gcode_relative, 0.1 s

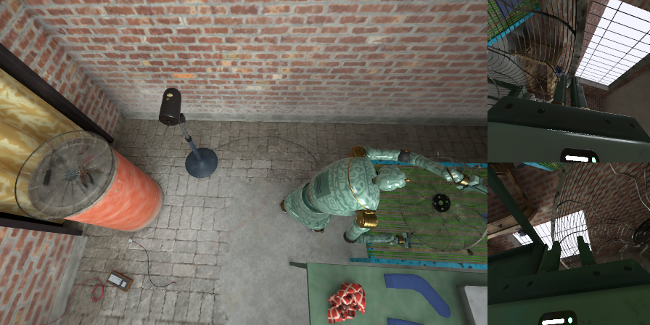R 698 -314 625, 99 0 17, -1 100 9, 32. L 806 -60 1088, 90 -43 -9, 10 1 99, 9. Base. Camera -528 -523 2359, -7 40 -91, 100 8 -4

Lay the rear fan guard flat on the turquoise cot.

T1 G91 G1 X2.2 Y-8.2 Z-0.4 A3.8 B-0.8 C-0.7 S31.8
T2 G91 G1 X0.0 Y0.0 Z0.0 A0.0 B0.0 C0.0 S0.0
